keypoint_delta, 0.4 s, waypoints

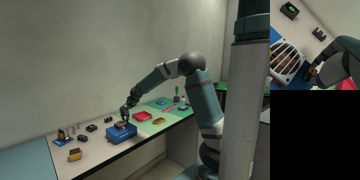R -84 395 833, 1 100 1, -67 0 75, 5, tips 15 32 124, 16 60 125, 7 45 63. Camera 469, -1 22 97, 100 5 0

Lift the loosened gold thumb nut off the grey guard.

R500500500503500496497500503t500497500i500503500m500500500
